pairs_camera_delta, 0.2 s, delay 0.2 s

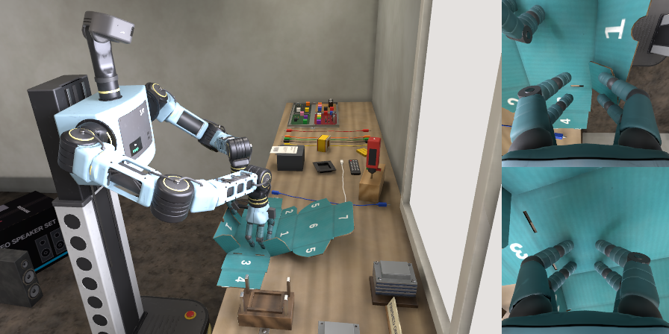R 31 231 1309, 6 91 42, 41 -41 82, 29, tips 18 -23 130, 19 22 130, -19 21 130, -19 -21 130. L -27 140 1414, 6 91 42, -98 -1 18, 37, tips 19 26 131, 19 -27 131, -19 -27 131, -19 27 132. Base. Camera 776, -6 -91 -42

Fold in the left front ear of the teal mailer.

R: position x=+0 y=+7 z=+2 rotation rx=+0.2 ry=+0.3 rz=+0.1 grip=+7 thumb thumb_x=+0 thumb_y=-2 thumb_z=+1 index index_x=+0 index_y=+4 index_z=+1 middle middle_x=+0 middle_y=+4 middle_z=+1 ring ring_x=+0 ring_y=-4 ring_z=+1 | L: position x=+41 y=-25 z=+23 rotation rx=-0.6 ry=+1.7 rz=-3.7 grip=+2 thumb thumb_x=+0 thumb_y=+2 thumb_z=+0 index index_x=+0 index_y=+0 index_z=+0 middle middle_x=+0 middle_y=-1 middle_z=+0 ring ring_x=+0 ring_y=+0 ring_z=+0 | base forward=+0 left=+0 turn_left=+0.0
